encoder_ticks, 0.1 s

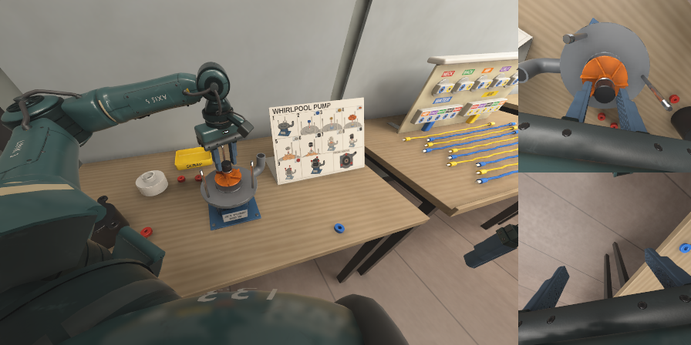R joints -27 133 25 119 -60 65 -138, 383 -279 206, 0 0 -100, 0 100 0, 110. L joints 97 68 -85 116 -83 99 -66, 395 305 206, 0 1 -100, -91 40 0, 37. Torso joints 331. Base. Head 29 41. Camera 103 40 507, 66 36 -66, 48 -88 0
1737,3557,2331,3404,1367,2791,478,110,3153,2826,1079,3362,1104,3178,1297,37,331,0,0,2048,2373,2518

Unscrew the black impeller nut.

1737,3557,2331,3405,1367,2791,478,110,3133,2825,1102,3359,1104,3186,960,37,331,0,0,2048,2373,2518
